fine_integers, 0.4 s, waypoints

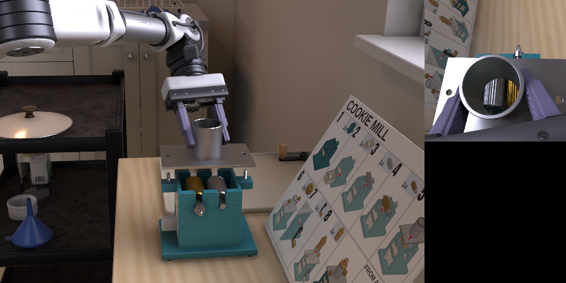R 785 -210 195, -1 -70 -71, -100 1 0, 55. Base. Camera 420 -1105 554, 36 86 -35, 93 -38 2
78471,-20974,19459,17564,-17680,7217,5523,0,0,0

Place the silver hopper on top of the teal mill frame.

77734,-23441,18256,17551,-17671,7217,4531,-3,-3,-1
